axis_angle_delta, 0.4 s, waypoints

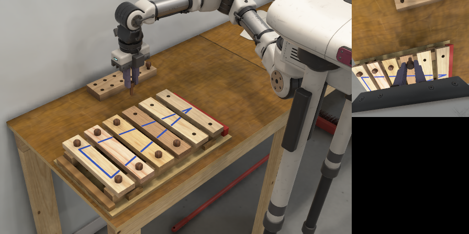R 642 250 163, 1 -1 -100, 0 -100 1, 19. Base. Camera -292 1008 994, 54 -56 -63, -69 -72 4

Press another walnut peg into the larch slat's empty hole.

position: -3.9 1.7 -1.5; rotation: 0.31 0.95 -0.05 0.4; gripper: 0.0
base: 0.0 0.0 0.0
